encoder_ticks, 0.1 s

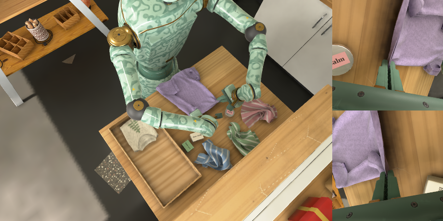R joints 102 27 -98 74 -99 107 -77, 539 -126 48, -42 21 -88, 90 0 -43, 4. L joints 100 15 -96 67 -99 105 -71, 540 48 42, -41 -21 -89, -91 -1 42, 3. Torso joints 177. Base. Camera 699 -430 1011, -28 20 -94, 61 79 -1
3206,2354,937,2888,925,3262,1172,4,3189,2224,952,2811,927,3238,1241,3,177,0,0,2048

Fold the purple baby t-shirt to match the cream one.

3204,2342,935,2862,923,3258,1158,1,3189,2211,948,2781,925,3238,1223,3,177,0,0,2048
